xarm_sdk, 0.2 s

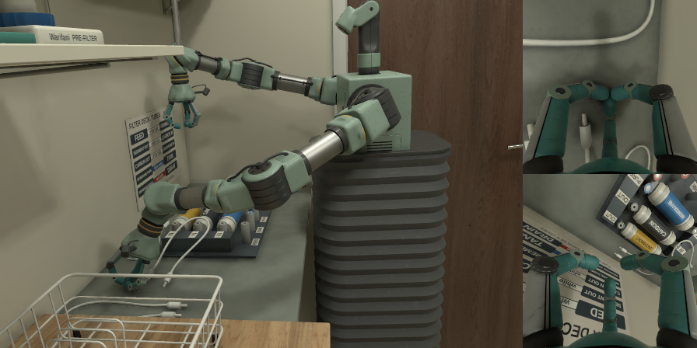R 625 -137 316, 0 0 -100, 0 100 0, 32, tips 0 -25 133, 21 12 133, -21 12 133. L 697 385 11, 47 17 -87, 81 30 50, 5, tips 0 10 132, 9 -5 133, -9 -5 133. Base. Camera 269 1345 552, 7 -96 -27, -100 -5 -6
right.set_servo_cartesian([624.7, -136.9, 316.0, -179.9, -0.1, 180.0])
right.set_gripper_position(194)
right.move_thumb(0.0, -24.7, 132.9)
right.move_index(20.7, 12.0, 132.9)
right.move_middle(-20.7, 12.0, 132.9)
left.set_servo_cartesian([696.6, 384.5, 11.1, 150.0, 0.2, 110.2])
left.set_gripper_position(30)
left.move_thumb(0.0, 10.3, 132.4)
left.move_index(9.3, -4.9, 132.8)
left.move_middle(-9.3, -5.3, 132.9)
base.move(0.0, 0.0, 0.0)

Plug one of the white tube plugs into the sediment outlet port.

right.set_servo_cartesian([624.8, -136.8, 315.9, -179.9, -0.1, 180.0])
right.set_gripper_position(195)
right.move_thumb(0.0, -24.9, 132.7)
right.move_index(21.1, 12.1, 133.2)
right.move_middle(-21.1, 12.1, 133.2)
left.set_servo_cartesian([692.9, 382.2, 18.8, 151.6, -0.1, 115.2])
left.set_gripper_position(146)
left.move_thumb(0.0, 23.3, 133.4)
left.move_index(20.3, -11.9, 132.8)
left.move_middle(-20.3, -11.3, 132.9)
